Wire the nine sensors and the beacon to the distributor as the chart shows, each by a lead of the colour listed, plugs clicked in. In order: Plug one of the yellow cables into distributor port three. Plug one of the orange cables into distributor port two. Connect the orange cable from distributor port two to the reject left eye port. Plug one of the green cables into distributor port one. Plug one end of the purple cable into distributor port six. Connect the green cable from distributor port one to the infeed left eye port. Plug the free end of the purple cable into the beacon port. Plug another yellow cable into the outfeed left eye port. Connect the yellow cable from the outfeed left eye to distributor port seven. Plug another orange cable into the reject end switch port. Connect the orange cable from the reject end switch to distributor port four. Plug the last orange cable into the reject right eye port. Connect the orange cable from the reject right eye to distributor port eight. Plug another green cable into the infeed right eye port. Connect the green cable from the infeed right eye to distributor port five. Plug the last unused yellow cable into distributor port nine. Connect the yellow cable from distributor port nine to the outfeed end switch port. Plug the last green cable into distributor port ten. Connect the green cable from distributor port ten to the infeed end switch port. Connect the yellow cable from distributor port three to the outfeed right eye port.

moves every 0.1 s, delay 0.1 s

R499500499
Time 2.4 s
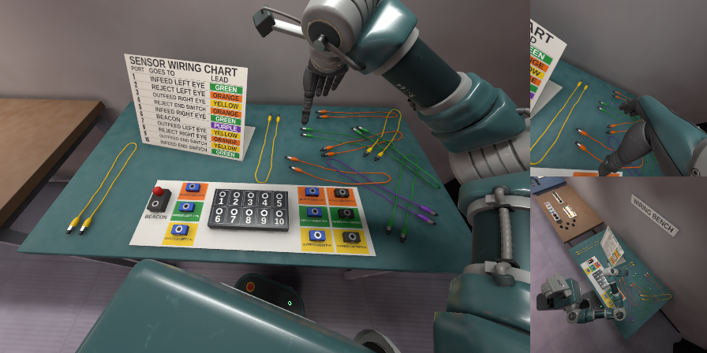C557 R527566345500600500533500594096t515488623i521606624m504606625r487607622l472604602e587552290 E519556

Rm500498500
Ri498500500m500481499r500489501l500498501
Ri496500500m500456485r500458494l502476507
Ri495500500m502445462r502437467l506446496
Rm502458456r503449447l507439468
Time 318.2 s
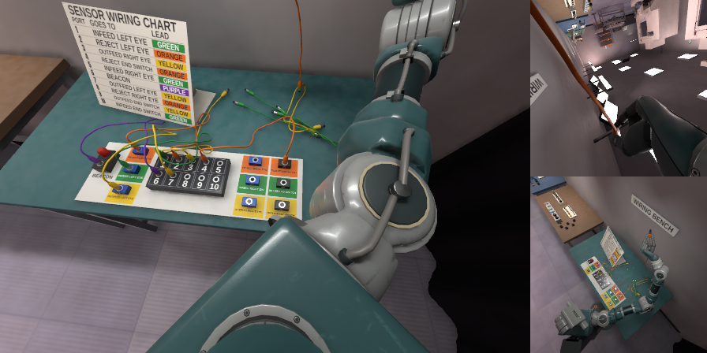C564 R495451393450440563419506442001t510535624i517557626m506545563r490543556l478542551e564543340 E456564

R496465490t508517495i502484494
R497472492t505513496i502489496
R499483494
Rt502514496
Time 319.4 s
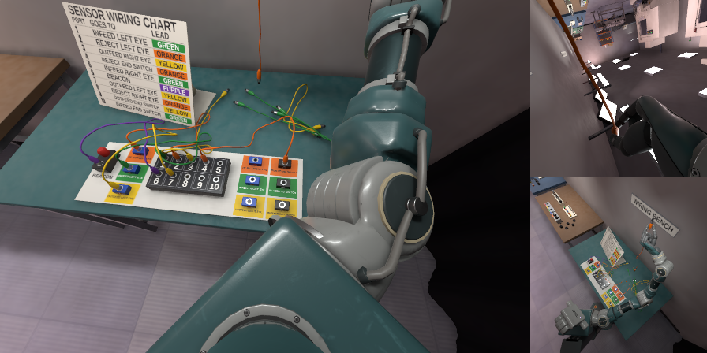C564 R493434389450440563419506442003t515534624i516559626m506545563r490543556l478542551e554531342 E456564

hold
hold
hold
Rt500513496i502487495
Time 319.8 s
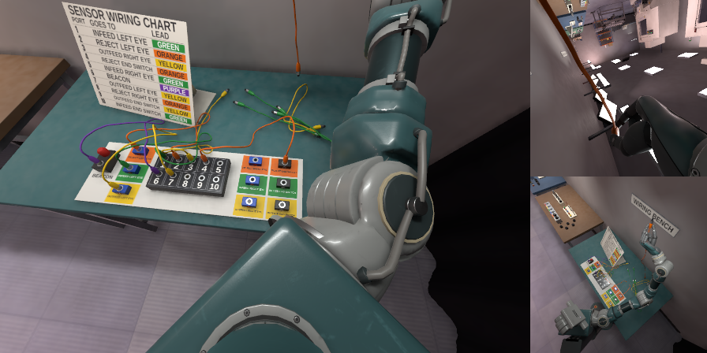C564 R493434389450440563419506442003t515534624i516559626m506545563r490543556l478542551e554531342 E456564

hold
hold
hold
hold
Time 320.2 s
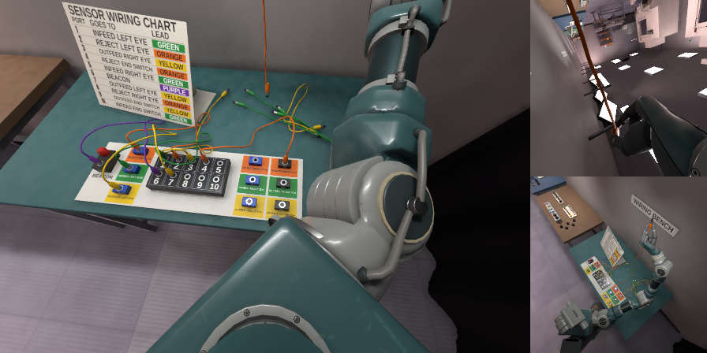C564 R493434389450440563419506442003t514534624i516558625m506545563r490543556l478542551e554531342 E456564

hold
hold
hold
hold
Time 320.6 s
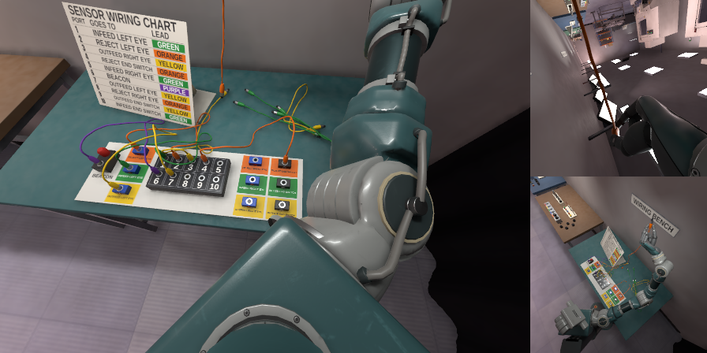C564 R493434389450440563419506442003t514534624i516558625m506545563r490543556l478542551e554531342 E456564

hold
hold
hold
hold
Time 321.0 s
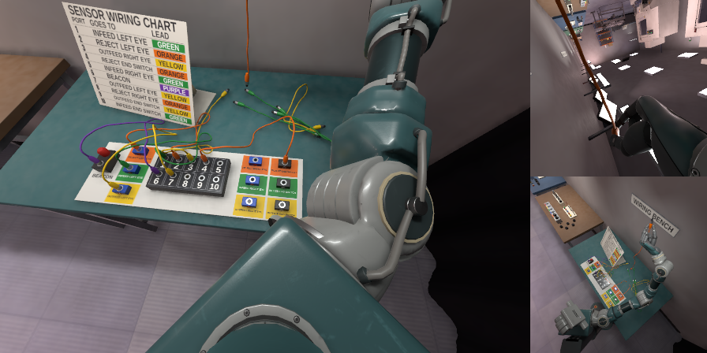C564 R493434389450440563419506442003t514534624i516558625m506545563r490543556l478542551e554531342 E456564

hold
hold
hold
hold
